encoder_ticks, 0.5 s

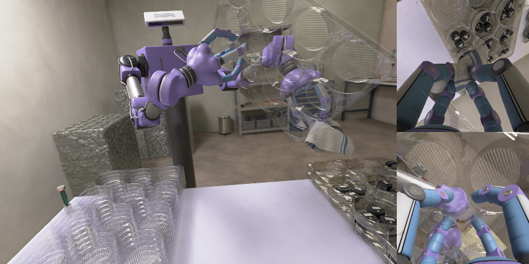R joints 46 6 70 142 -98 51, 712 -65 512, 4 94 33, 100 -6 5, 49, tips 0 -34 178, 33 0 177, -1 34 178, -36 -1 179. L joints 64 -14 46 16 -97 -61, 891 104 267, 50 3 -87, 14 98 12, 8, tips 0 16 174, 10 0 171, 3 -12 172, -11 1 172. Camera 1240 -526 462, -84 46 -29, 51 85 -11
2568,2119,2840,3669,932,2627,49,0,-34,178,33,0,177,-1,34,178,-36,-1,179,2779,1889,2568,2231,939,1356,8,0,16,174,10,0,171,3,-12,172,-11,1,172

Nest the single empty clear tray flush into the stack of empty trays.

2569,2120,2844,3664,932,2621,34,-1,-29,175,25,-4,174,6,22,173,-18,6,170,2789,1870,2545,2155,936,1334,0,0,-4,161,-15,0,153,0,16,152,16,0,152
